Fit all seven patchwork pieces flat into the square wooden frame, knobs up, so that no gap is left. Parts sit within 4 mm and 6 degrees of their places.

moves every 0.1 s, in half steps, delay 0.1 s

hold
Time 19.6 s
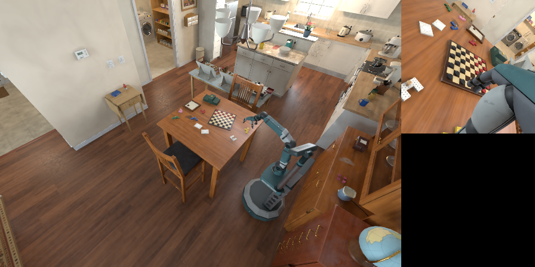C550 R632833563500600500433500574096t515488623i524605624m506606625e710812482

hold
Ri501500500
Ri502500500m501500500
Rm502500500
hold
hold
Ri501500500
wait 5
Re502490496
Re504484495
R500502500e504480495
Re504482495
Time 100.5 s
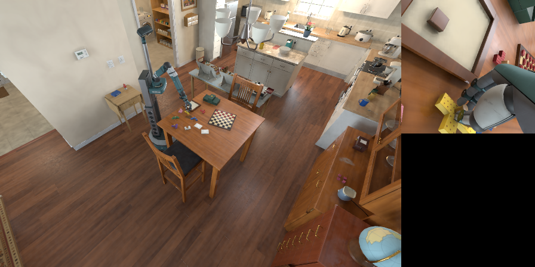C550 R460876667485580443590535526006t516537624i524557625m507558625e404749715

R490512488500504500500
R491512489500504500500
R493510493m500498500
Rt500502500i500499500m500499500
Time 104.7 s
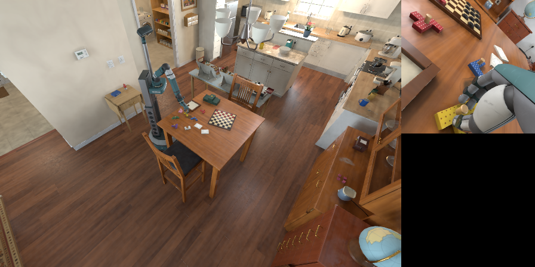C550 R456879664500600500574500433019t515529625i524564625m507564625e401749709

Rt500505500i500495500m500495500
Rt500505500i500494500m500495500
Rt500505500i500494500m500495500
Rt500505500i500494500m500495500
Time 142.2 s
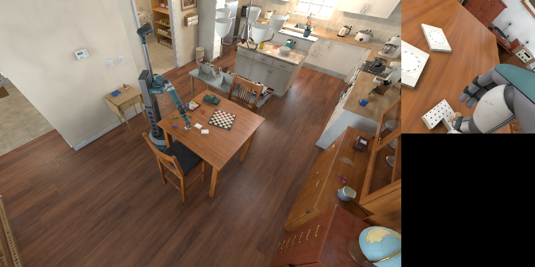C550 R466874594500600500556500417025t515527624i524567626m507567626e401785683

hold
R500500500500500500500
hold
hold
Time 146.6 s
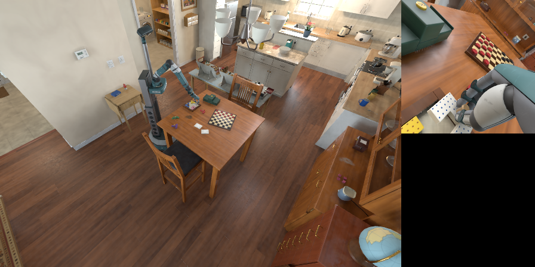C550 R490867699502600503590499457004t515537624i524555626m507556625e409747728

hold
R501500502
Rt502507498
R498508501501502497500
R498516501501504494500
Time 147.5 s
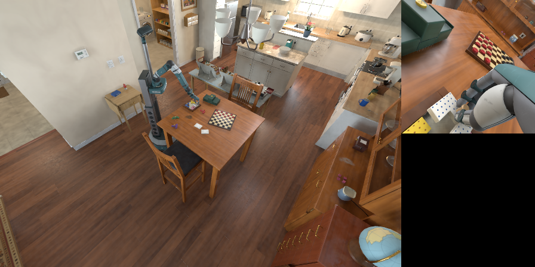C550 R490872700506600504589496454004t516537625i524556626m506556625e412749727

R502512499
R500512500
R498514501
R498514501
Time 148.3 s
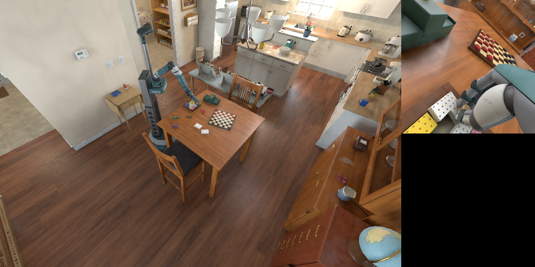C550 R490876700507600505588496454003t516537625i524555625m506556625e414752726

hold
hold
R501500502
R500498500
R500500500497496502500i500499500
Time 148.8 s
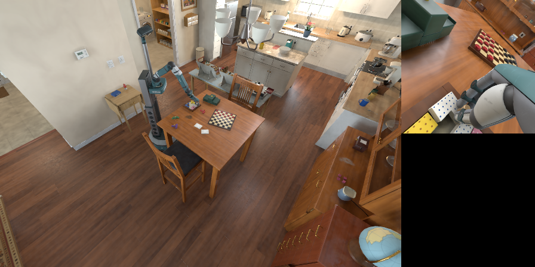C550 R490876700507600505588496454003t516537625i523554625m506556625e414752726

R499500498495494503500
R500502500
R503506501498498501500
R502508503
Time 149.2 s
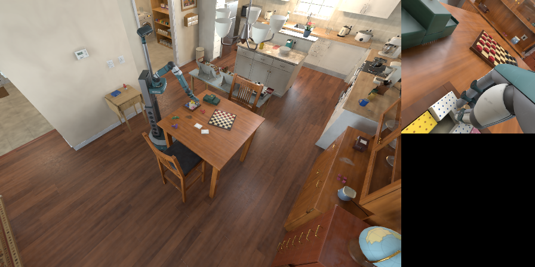C550 R490877700506600503590496456003t516537625i524555626m506556625e414752727

R502508503
hold
hold
R499508503502502499500
R498506501503504498500t499508497
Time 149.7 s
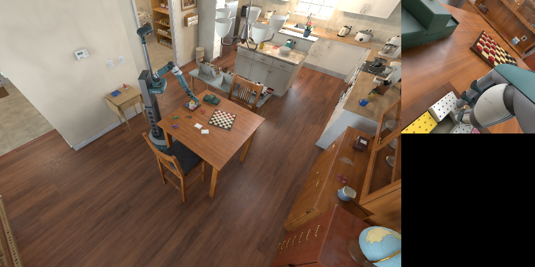C550 R490877700506600503590496456003t516536626i524554625m506556625e414752727

R500504500503504501500
hold
R503504501498496501500
R504504502495492503500
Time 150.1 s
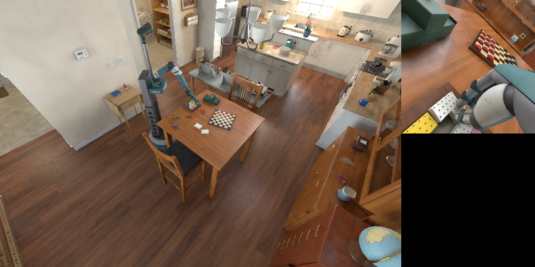C550 R490877700507600504589496455003t515537625i524554625m506556625e414752726

R503504505495490503500
R502504506497494502500
R500506504500500500500
R499506503503504501500
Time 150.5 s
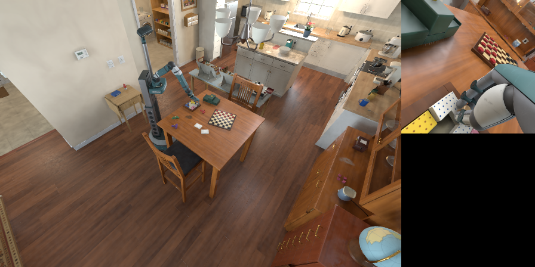C550 R490877700505600501591496459003t515536625i524554625m506556625e414752727

R498508501503504501500
hold
R501508502
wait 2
R501502502
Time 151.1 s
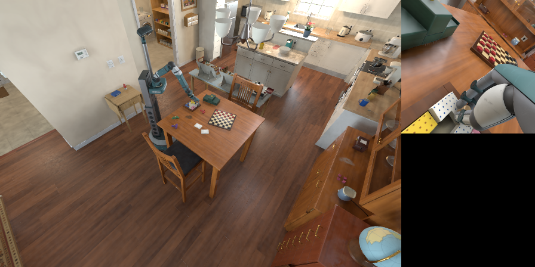C550 R490877700506600502590496457003t515536625i524553625m506556625e415752727

R501494502
R501488502500500500500
R498484501
R497482499t499506498m500497499
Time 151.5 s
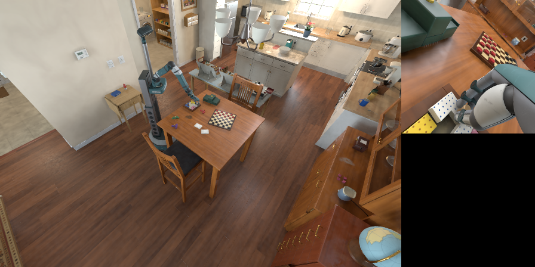C550 R491875701506600502590496457003t515537625i524554626m506557625e414751727

R499482498
hold
R500496500
hold
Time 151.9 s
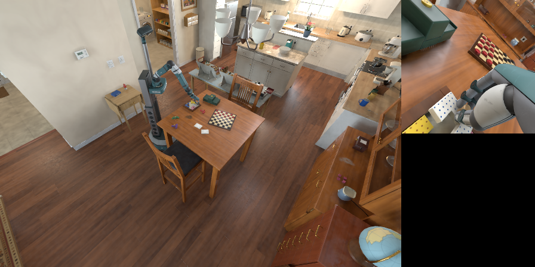C550 R490872701506600502590496457004t515537625i524554626m507557626e412750728

hold
R501502497501502497500
R500504496502504496500
R498508497502504496500
R496510498
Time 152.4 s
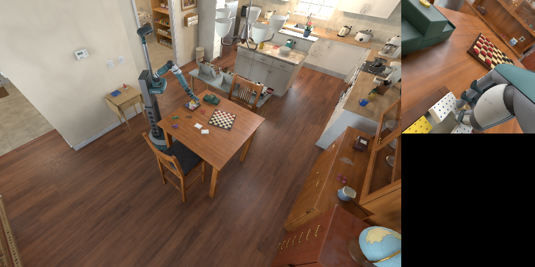C550 R490873700507600503589495456004t515537625i524554626m507557626e412750727

R499514498
R500516500
R501516502
R502510503
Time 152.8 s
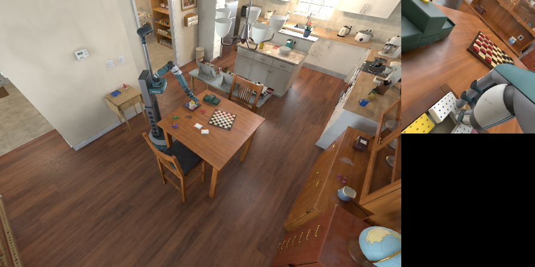C550 R490875700508600503589494455004t515537625i524554626m507557626e414751727

R500508504
R499506503
R501506502
Rt500507498m500496498
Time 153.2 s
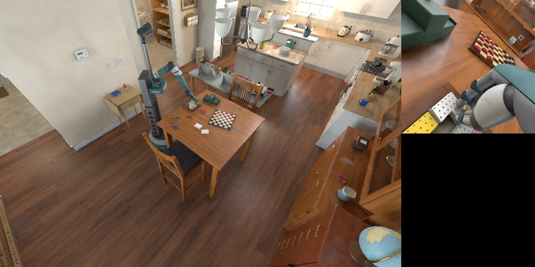C550 R490877700509600503589494455004t515536625i524554625m507557626e414752726

Rt500508498
hold
Rt500506499
Rt500502500m500499500
Rt500499500i500501500m500501500
Rt500497499i500504500m500503500
Rt500495499i500506500m500505500
Rt500491499i501514501m500510500
Rt500494500i501515501m500510500
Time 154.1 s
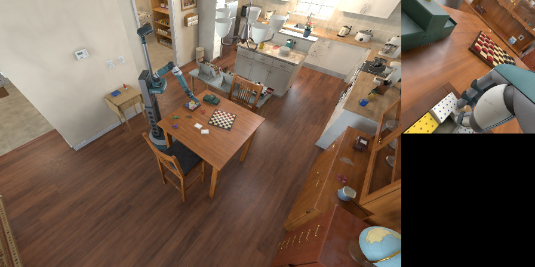C550 R490877700508600503589494455008t515533625i523555624m507559625e415752727

Rt501497500m500506500
Ri500501500m499500500
Ri500497500m500497500
Rt500501500
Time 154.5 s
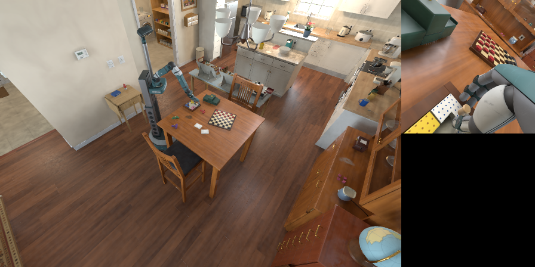C550 R490878701508600503589494455025t515528624i524569625m507568625e415753726

hold
hold
R500494500t500499500i500501500m500502500
R500484500
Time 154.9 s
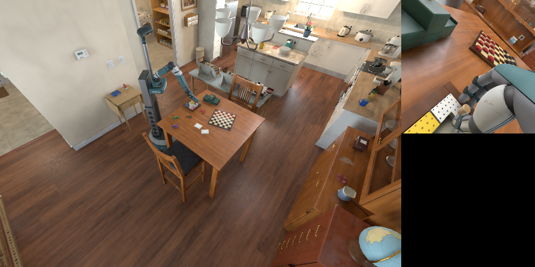C550 R490877701508600503589494455022t515528624i524565625m507565625e415753726

R506472494
R514466484499500503500t500499500
R531466463
R545476445499502506500
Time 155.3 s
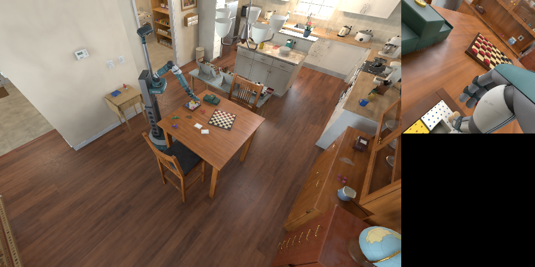C550 R492872698507600503589495455024t515527624i524566625m507567625e413750727

R557490430497502507500
R562504422497500507500
R556516428497500507500
R549524440498500504500
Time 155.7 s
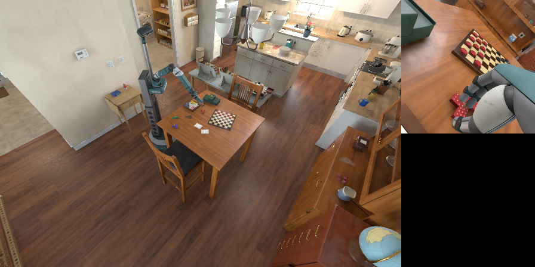C550 R504870684502600501589499454025t515527624i524566625m507567625e416757722

R534522457497500502500
R521516473
hold
R502502496
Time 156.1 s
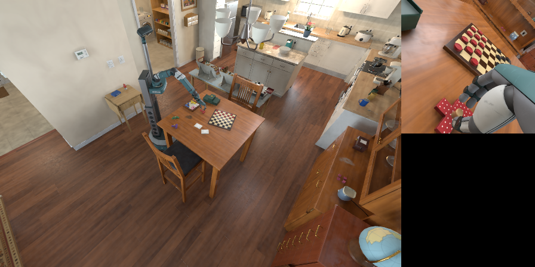C550 R510875676500600500589500454025t515527624i524566625m507567625e421766717

R499500498500500500500
hold
R500500500
Rt500501500i500499500m500499500
R500508500t500505499i499497499m500497499
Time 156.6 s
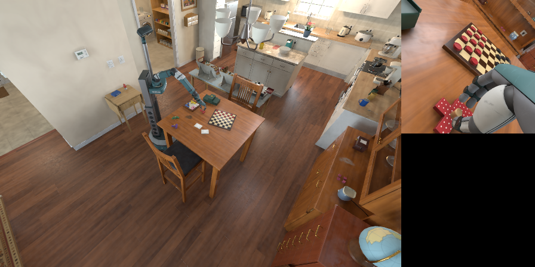C550 R510875676500600500589500454025t515527624i524566625m507567625e421767717

R502518499t500501500i500499500m500499500
R503524498t500504499i500498499m500498499
R502522499t500503500i500497500m500496500
R499514498i500496500
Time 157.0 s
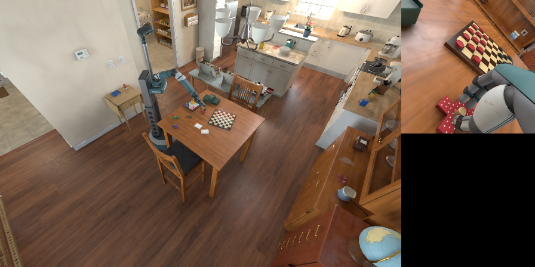C550 R511878675500600500589500454019t515530624i524564625m507565625e422769716

Rt500502501m500496501
R500500500t500503500i500496500m500496500
Rt500504500i500496500m500495500
Rt500505500i500496500m500495500
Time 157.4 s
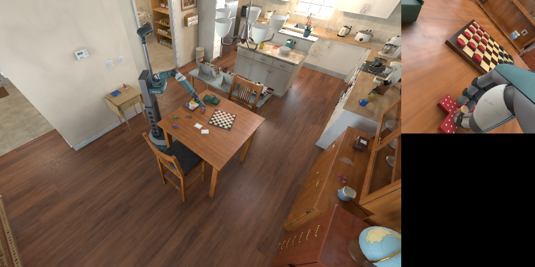C550 R511879675500600500589500454011t515533624i524560625m507560625e423770716

Ri500496500m500495500
Rt500499500i500496500m499500500
Rt500503499i500499500m500498499
Rt500507498i499499499m500498498
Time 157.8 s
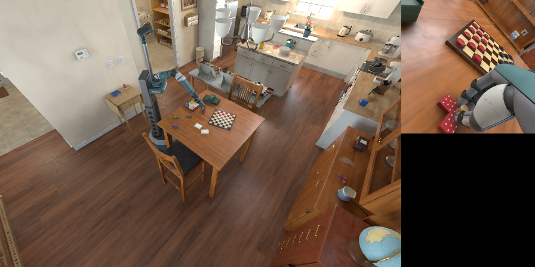C550 R511879675500600500589500454007t515534625i524556626m506557626e423770716

Rt500506498i499500499m500498499
R497494499498498501500i499499499m500498499
R494486499495492503500m500497499
R480476498485476510500t500503499i500497499
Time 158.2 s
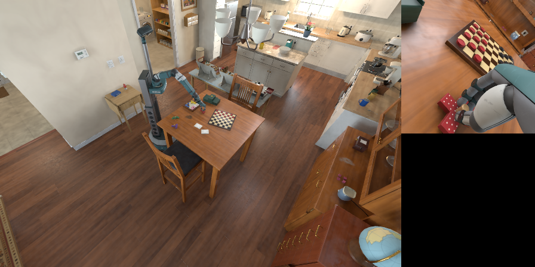C550 R510878675500600499589500455005t515537624i523557625m507556625e423770716

R462468500474458519500
R450468499469442529500
R442476499466434536500t501504499
R441484497472428542500t501505499
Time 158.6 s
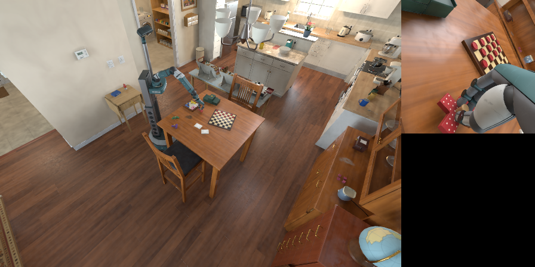C550 R502873674488597479599509486005t515536624i524556625m507556625e419763717

R441490497477428546500
R443492496486428549500
R442492494493428552500
R444492493503430553500
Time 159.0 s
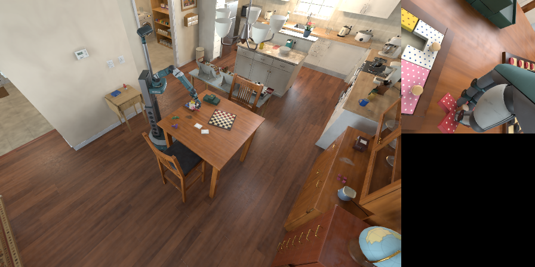C550 R489870673475586455585541532004t516537624i524556625m507556625e417759718

R445492492510430553500
R444492491519430552500
R443492489524430549500
R443490489531432544500
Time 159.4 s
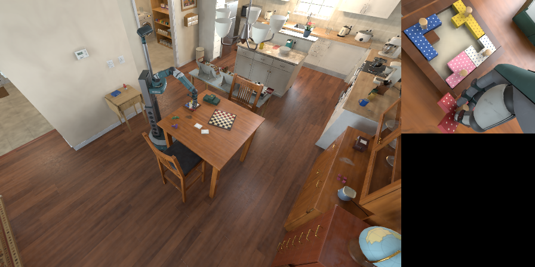C550 R477868671471580447539560570004t516537624i524557625m507556625e418763715

R441492490537432540500
R438504488543430534500
R436516486548432526500
R435528487551434517500
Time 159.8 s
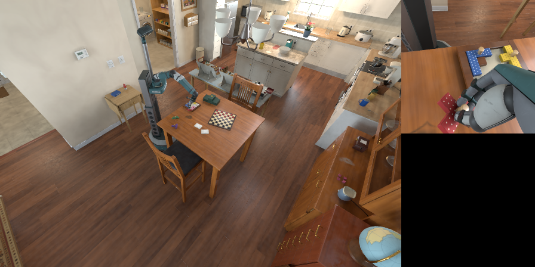C550 R465868669475586456484541590004t516537624i524557625m507556625e419770710

R435534487550438508500
R449534490542454502500
R467530493528472499500
R482524495513488499500
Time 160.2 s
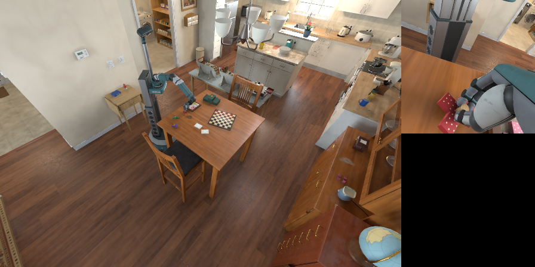C550 R453875667484596478448511585004t516537624i524557625m507556625e418777703

R492520495
R498514497
R498510497t500504499i499498500
Rt500501500i500499500m500499500
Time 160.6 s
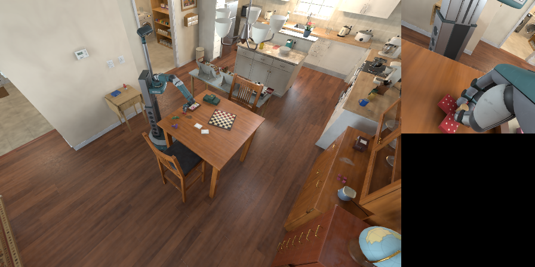C550 R451879666486597481445508583004t516536624i524557625m507555625e418779701

R500500500t500499500i500501500m500501500
Rt500497499i500503499m500504500
R501496502t500495500i500505500m500506500
R501496502t499491500i500510500m500511500
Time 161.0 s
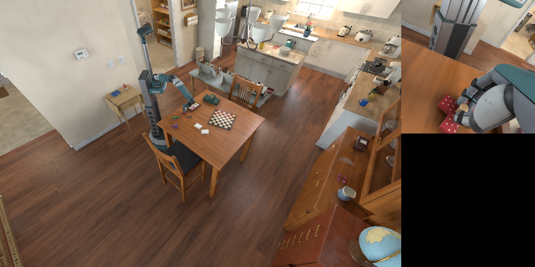C550 R451879666485597481446508584009t516534624i524559625m507558625e418780701

R500494500498502501500t499493500i500507500
R500488500494508502500i500504500m500505500
R501484502485518502500t500499500
R503486505465544501500
